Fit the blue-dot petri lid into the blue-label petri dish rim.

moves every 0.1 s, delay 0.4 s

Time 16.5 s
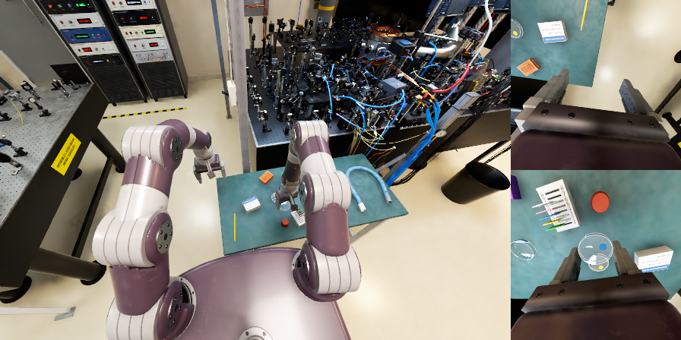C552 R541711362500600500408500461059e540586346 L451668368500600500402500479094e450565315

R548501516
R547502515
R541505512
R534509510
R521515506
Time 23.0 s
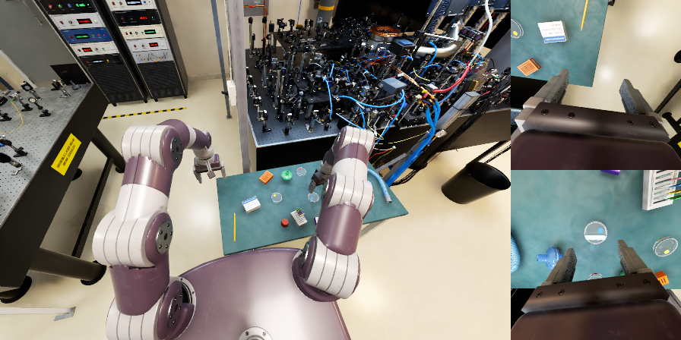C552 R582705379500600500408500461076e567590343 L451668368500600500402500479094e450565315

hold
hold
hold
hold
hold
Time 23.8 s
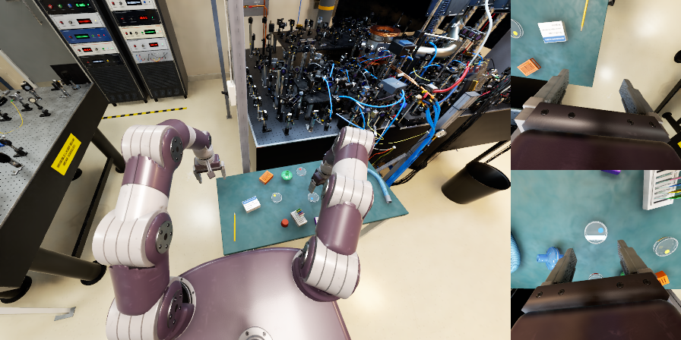C552 R582705379500600500408500461076e567590343 L451668368500600500402500479094e450565314

done
